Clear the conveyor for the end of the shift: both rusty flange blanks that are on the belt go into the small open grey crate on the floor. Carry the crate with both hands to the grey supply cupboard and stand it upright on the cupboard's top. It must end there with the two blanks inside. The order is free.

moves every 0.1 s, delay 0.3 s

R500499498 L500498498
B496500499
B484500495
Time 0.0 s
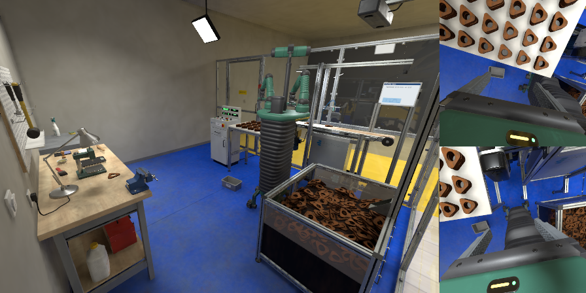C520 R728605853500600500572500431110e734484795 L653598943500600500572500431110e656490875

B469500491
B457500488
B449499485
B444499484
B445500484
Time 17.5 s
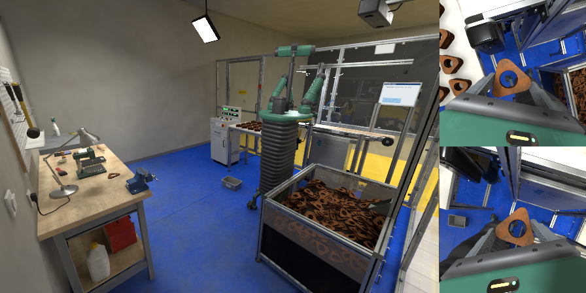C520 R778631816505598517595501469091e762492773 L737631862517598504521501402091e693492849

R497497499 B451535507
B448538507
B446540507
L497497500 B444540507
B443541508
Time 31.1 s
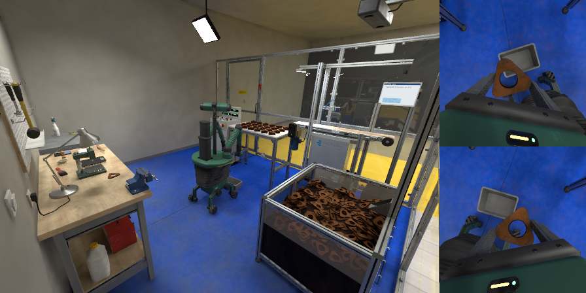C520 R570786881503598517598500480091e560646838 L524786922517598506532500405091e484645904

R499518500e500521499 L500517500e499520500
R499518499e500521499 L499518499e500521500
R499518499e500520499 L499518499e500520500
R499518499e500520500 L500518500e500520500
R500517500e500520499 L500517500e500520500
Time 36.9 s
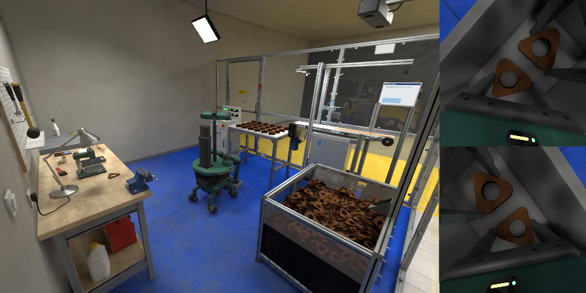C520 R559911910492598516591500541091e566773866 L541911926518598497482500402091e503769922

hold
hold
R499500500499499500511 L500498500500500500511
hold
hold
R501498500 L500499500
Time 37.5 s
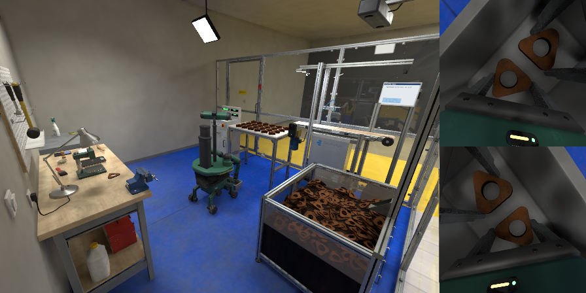C520 R559912910493598516591500541091e566774865 L541912926518598497482500402091e503771922

R501496500 L500497500
R500492500 L500493500
R500483500e506482508 L500484500
R500473500e507469513 L500473499
R500462500e504457518 L500462500
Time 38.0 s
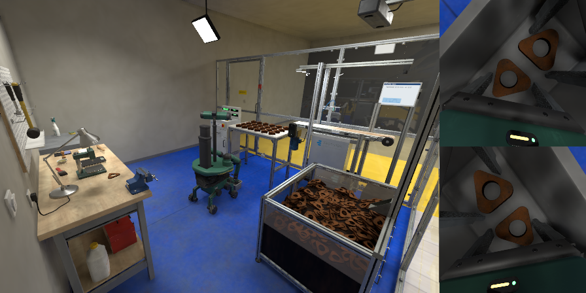C520 R559912910492599515591500542102e566775864 L541912927518598497482500402102e503771922

R499453499e501448519 L500453499
R500448499500501500500e500445516 L499449500
R501448498500503500500 L498448501500498501500
R503456496499507500494 L495456503500494501494
R506471493499512500500 L493470505499489500500
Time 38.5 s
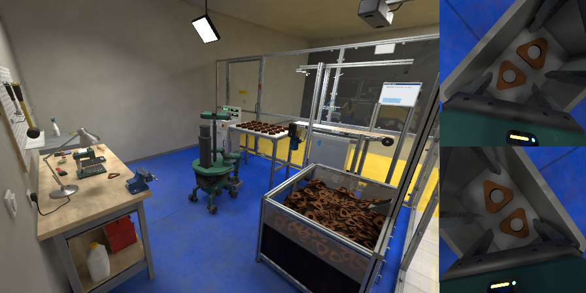C520 R559896910493598516591500542102e567755873 L541896927518598497483501402102e509753924

R508484491499516500495 L491484507499485500490
R509491491499518500500 L490492509499484501500
R509495492500518500495 L491495509500484501495
R510497492500518500500 L490497508500484500500
R510498492500517500496 L490498508500484500495
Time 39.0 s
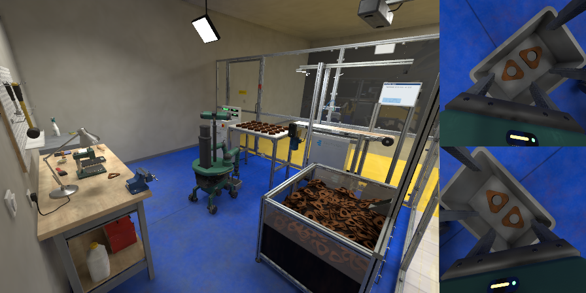C520 R562877908496598517597500526091e562734879 L538877929518598500498500400091e511733925

R509499492500517500500 L490499509500483500500
R509499492500518500495 L491499508500484500496
R509499492500518500500 L491499508500484500500
R510499492500517500495 L490499508500484500495
R509500492500517500500 L490500508500484500500
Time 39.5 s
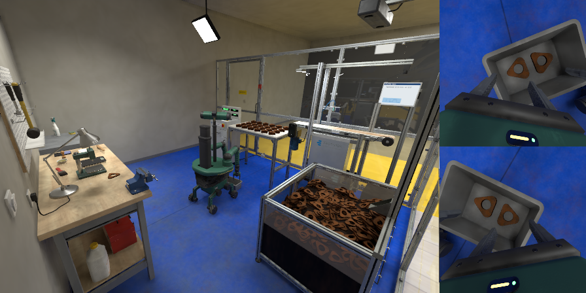C520 R567876904501599517600500492082e558732880 L533876934517598505528500404081e510732925

R509500492500517499495 L490500508500484500495
R509499492500517499500 L490499508501484500500
R510499492500517500496 L490499508501484500495
R509499492500517500500 L491499508500485500500
R508499493500514500500 L492499507500488500500
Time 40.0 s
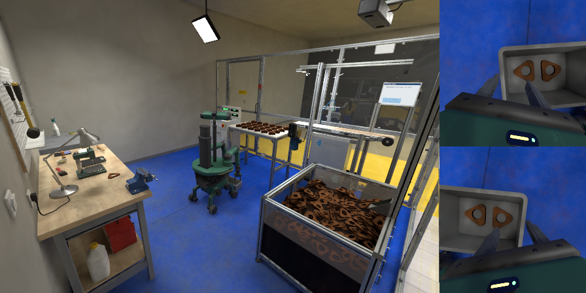C520 R572877899507599516592500460067e557732881 L528877938515598509555500417067e510732926

R506499495500510500500 L494499505500491500500
R504499496500506500500 L496499503500494500500
hold
R500498500500500499497
hold
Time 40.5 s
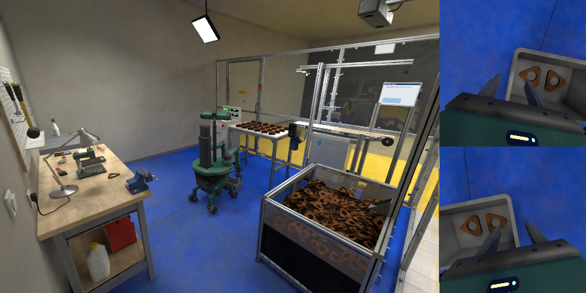C520 R577877896511599513577500437063e558733880 L523877942512598513574500433062e509732926

R500499500500500500500
hold
hold
hold
R500504500500500500497 L500504500500500500496
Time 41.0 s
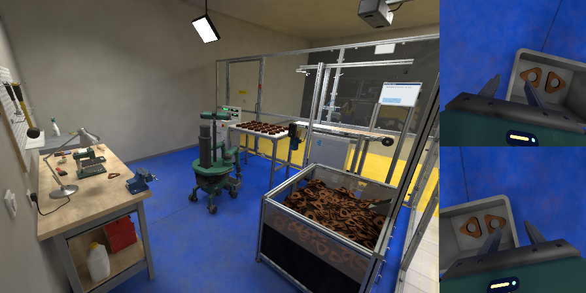C520 R577877895511599513576500435060e558733881 L523877942512598513576500435062e509732927

R500511501501500500492 L500511501500500500490
R501519501 L500520501
R501525500500501500496 L501525501500500500496
R500527500 L500527500
R500525500 L500525500
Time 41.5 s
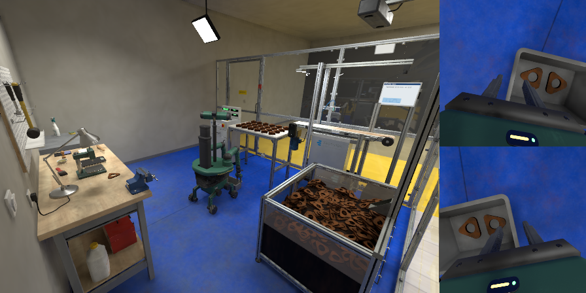C520 R577879895511599513576500435052e558735881 L523879942512598513576500435053e509735927

R500519500 L500519500
R500512500 L500512500
R500505500 L500505500
L500500500500500500497
L500498500500500500497
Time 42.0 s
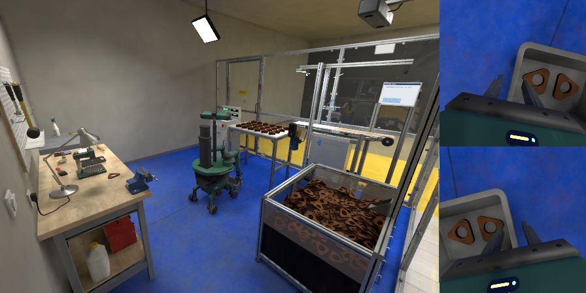C520 R578893896511599513576500434048e558749879 L523893943511599513576500435048e508749926

R500498501500500500460 L500498500501500500460
R500498501500500500460 L500499500501500500460
R500498500501500500460 L500499499500500500469
R500498499501500500470
L499498500
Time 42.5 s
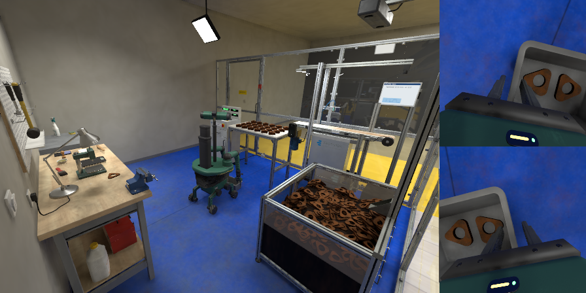C520 R578895896511599513576500434044e558751879 L523895943511598513576500435031e508750926

R501499499499500499500
R501499499499500499500
hold
hold
R501494499 L499493500
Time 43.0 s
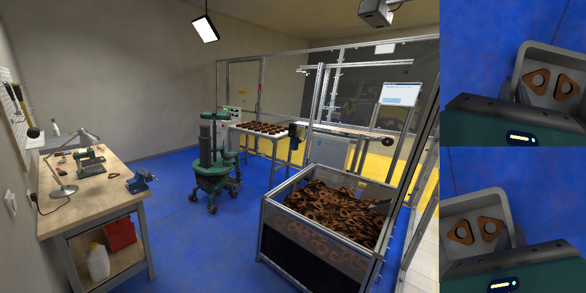C520 R577895896510598514576501435013e559751879 L523895943512598512576499435013e507750927

R501487499 L499487500
R501477500 L500476502
R501469500 L499469501
R501463499 L499463501
R501460498 L499460500
R501455498 L499455500
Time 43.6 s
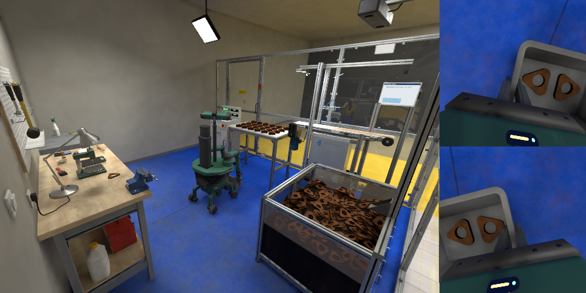C520 R577891896510598514576502435013e560746879 L523891942512599512576499435013e508746927

R501450497 L499450499
R500445496 L499445499
R500443495 L499443498
R500442495 L498442498
R500442495 L498442498
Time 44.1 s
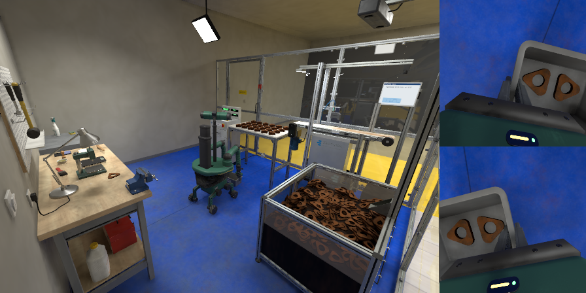C520 R577872895510598514576502435013e560725879 L523872942512599512576499435013e508724927

R500442495 L498443497
R499443495 L498443497
R498443494 L497442497
R498442494 L497442497
R498442494499501498500e488461462 L497442496
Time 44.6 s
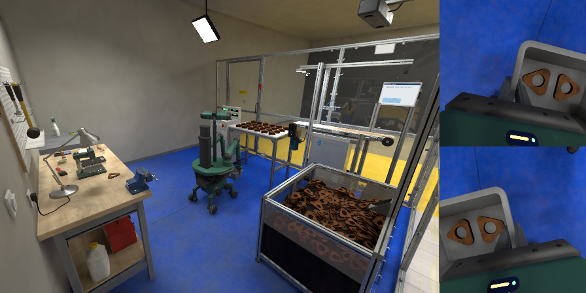C520 R577840893510599514576502435013e558697868 L523840940512599512576499435013e501697919

R498442494e487465459 L497442496
R498442493 L497442496
R497442493 L496442495
R497442494 L496442495501500500500
R497442493 L495442495
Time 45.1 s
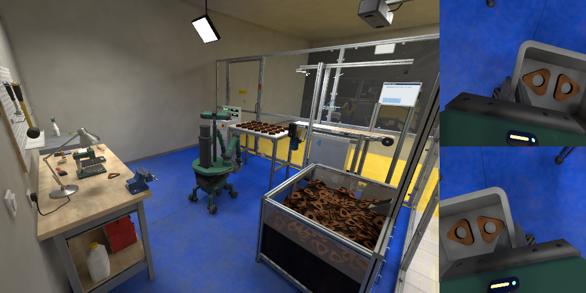C520 R575811891510599514575502434013e553674847 L521811938512599512575499434013e487674904

R496442493 L495442495
R496442493 L495442495
R496442493 L495442495
R496441493 L495442495
R496441493 L495441495
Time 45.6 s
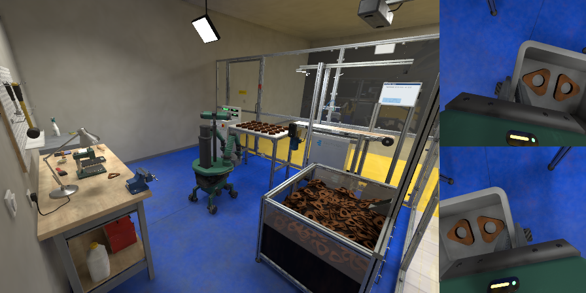C520 R573781887510599514575502434013e539662826 L519781935512599512575499434013e467661887

R496442493 L495441495
R496442493 L495442495
R496442493500500498500 L495442495
R496444493 L495443495
R497448494 L495447495
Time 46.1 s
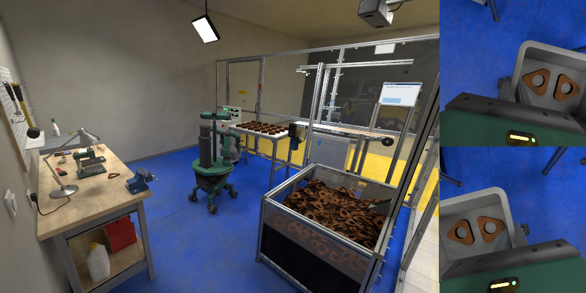C520 R570752884510599514575502434013e523659813 L516752931512599512575499434013e450659877

R497458495 L496458496
R498470496 L497470498
R499483497 L499482499
R500492498
hold
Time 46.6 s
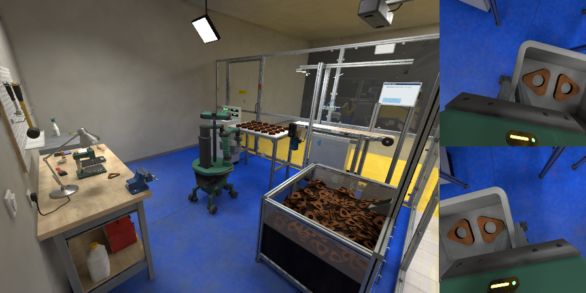C520 R568727882510599514575502434013e516659807 L514727929512599512575499434013e444659873

hold
hold
R500494498 L499494500
R500490498e499494502 L499490500e501493501
R500485498e499487502 L498485499e501487501
R500481498e499483501 L498481499e501483500
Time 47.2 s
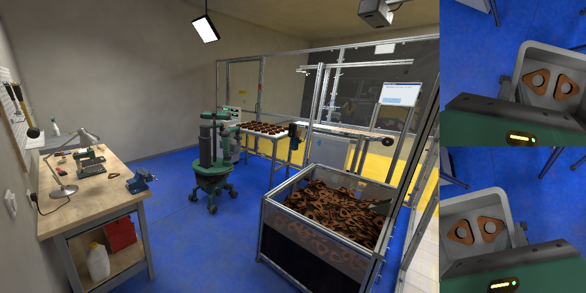C520 R567722881510598514575502434013e516659807 L514722928512598512575499434013e443659872

R499477498e500481501 L498477500e501481500
R500473499e500479501 L498473500501500501500e501479501
R500470498e501478501 L498469500e501478501
R500471498e501479500 L499471499e502478501
R500474498e500479500 L499474500e501479500
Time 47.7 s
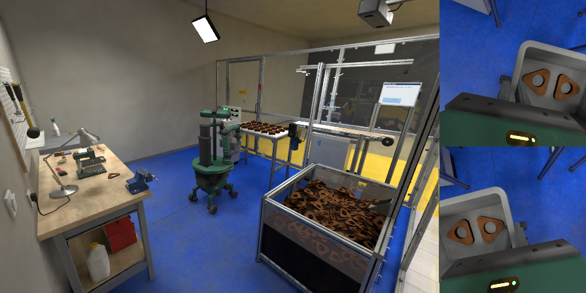C520 R568716881510598514575501434013e516653807 L514716928512598512575499434013e443652872

R500476499e500479501 L498476500e501479500
R500476498e500479501 L498476500e501479500
R500477498e500479500 L498477499e501479501
R500476498e500479500 L499476499e501479501
R500475498e500479501 L499475500e501479501
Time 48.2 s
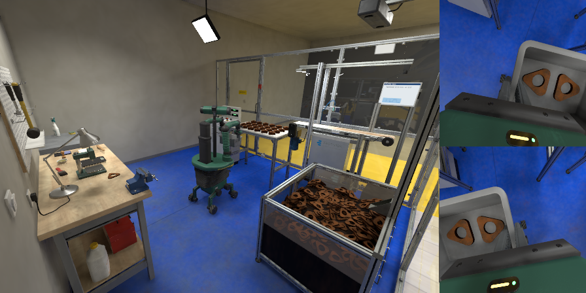C520 R568702881510598514575502434013e516641807 L514702928512598512575499434013e444641873

R500475498e500479501 L498475500e501479500
R499475498e500479500 L498475499e501479500
R499476498e500479500 L498476499e501479500
R500476498e500479501 L498476499e501479500
R500477498e500479501 L498477500e501479501
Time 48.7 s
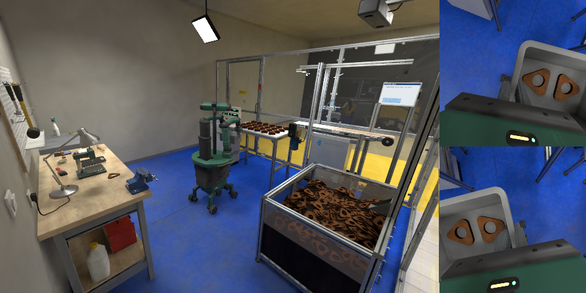C520 R568692881510598514575502434013e516630807 L514692928512598512575499434013e444629873

R500476498e501479500 L499476500e501479501
R500475498e501479500 L499475499e501479501
R500475498e500479501 L498475499e501479500
R499476498e500479501 L498476499e501479500
R499477498e500479500 L498477499e501479500
